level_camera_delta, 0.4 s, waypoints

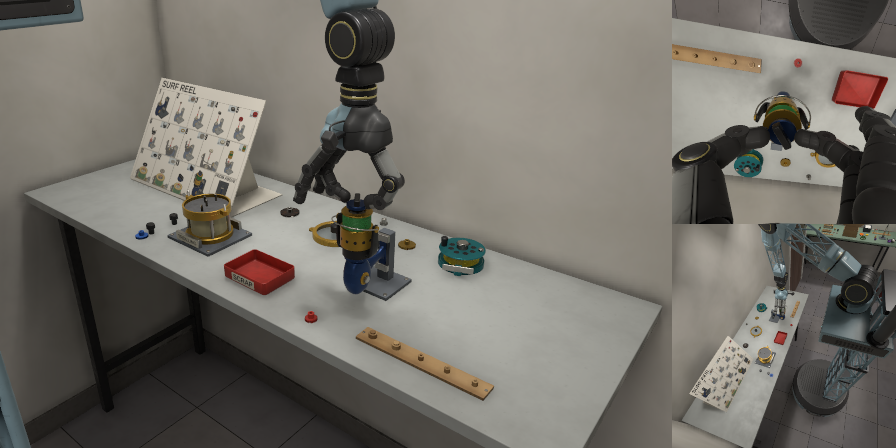R 34 414 936, -1 100 -1, -83 0 55, 30, tips 0 -30 158, 30 100 173, 0 23 160, -30 100 174. Base. Camera 619, 0 44 90, 100 0 0

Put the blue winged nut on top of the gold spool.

R500502500500500500486t500504499i500500500m500495498r500500500 B500500500
